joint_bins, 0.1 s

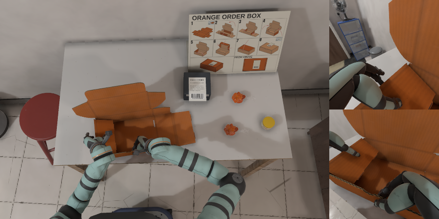R joints 47 46 -52 113 74 -70 96, 432 -42 54, -35 54 -77, 93 12 -34, 0, tips 14 31 104, 18 40 105, 7 43 104. L joints 28 -1 -26 108 16 -137 162, 498 113 68, 51 -19 -84, -19 -98 10, 54, tips 18 -10 105, 18 -87 105, 4 -65 105. Torso joints 227. Base. Camera 150 -192 1326, 34 1 -94, -3 -100 -3

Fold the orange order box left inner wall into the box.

128 128 128 128 128 128 128 2 128 128 128 128 128 128 128 128 128 129 126 125 124 128 120 135 167 128 130 128 128 128 128 128 129 128 128 128 128 128
